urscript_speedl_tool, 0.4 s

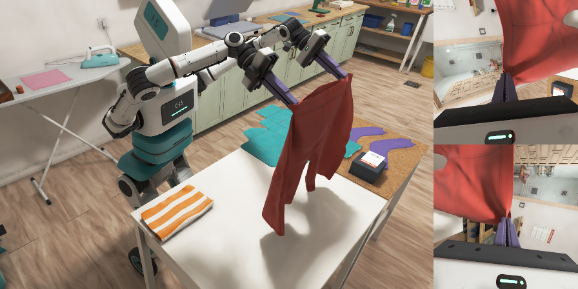R 228 402 762, 64 42 -65, 30 -91 -29, 3. L 441 403 973, 64 42 -64, -29 91 30, 3. Base. Camera 1099, 2 59 81, 100 -3 0

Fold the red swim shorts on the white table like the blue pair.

speedl(in_tool([0.000, 0.000, 0.000, 0.00, 0.00, 0.00]), a=5) # right
rq_move(250) # right
speedl(in_tool([0.000, 0.000, 0.000, 0.00, 0.00, 0.00]), a=5) # left
rq_move(249) # left
set_base([0.000, 0.000, 0.000])
